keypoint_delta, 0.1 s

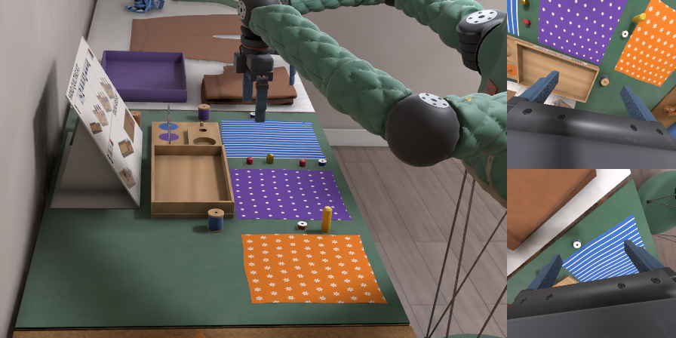R 94 778 2235, 5 99 -11, 95 -8 -29, 110. L 38 643 1671, 0 100 0, 22 0 -98, 110. Camera 891, 3 43 90, 100 -6 0

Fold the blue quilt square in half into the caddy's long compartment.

R502498486496498496500502512 L500500500500500500500500500
